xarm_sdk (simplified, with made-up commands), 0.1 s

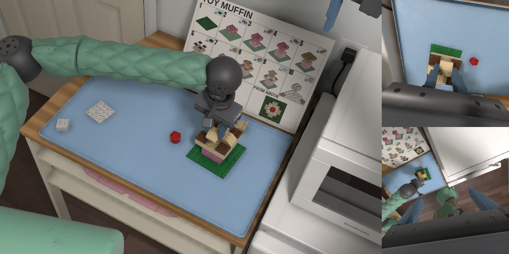R 519 -429 581, 0 0 -100, -48 -88 0, 110. L 605 -205 144, 0 0 -100, 42 91 0, 31. Camera -105 -216 1079, 60 6 -79, 17 -98 5
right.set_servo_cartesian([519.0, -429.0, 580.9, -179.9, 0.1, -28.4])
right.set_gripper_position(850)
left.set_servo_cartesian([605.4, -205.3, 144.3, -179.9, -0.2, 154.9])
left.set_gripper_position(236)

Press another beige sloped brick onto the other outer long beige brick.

right.set_servo_cartesian([518.9, -429.2, 580.8, -179.9, 0.1, -28.4])
left.set_servo_cartesian([605.7, -204.2, 136.8, -179.8, -0.1, 155.0])
left.set_gripper_position(151)
